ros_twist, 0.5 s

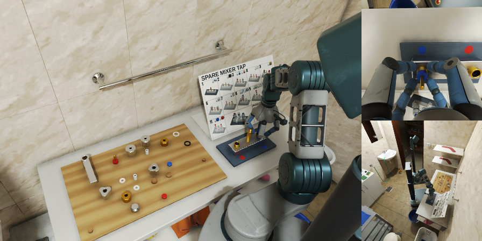R 146 -481 68, 0 0 -100, 98 22 0, 39, tips 0 -29 157, 29 0 157, 0 29 157, -28 0 157. Base. Camera 55 463 916, 34 -66 -67, -88 -47 2

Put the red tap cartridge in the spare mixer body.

twist: {linear: {x: 0.000, y: 0.000, z: 0.044}, angular: {x: 0.00, y: 0.00, z: 0.00}}
gripper: {position: 0.038}
thumb: {thumb_x: 0.000, thumb_y: 0.000, thumb_z: 0.000}
index: {index_x: 0.000, index_y: 0.000, index_z: 0.000}
middle: {middle_x: 0.000, middle_y: 0.000, middle_z: 0.000}
ring: {ring_x: 0.000, ring_y: 0.000, ring_z: 0.000}
cmd_vel: {linear: {x: 0.000, y: 0.000}, angular: {z: 0.000}}
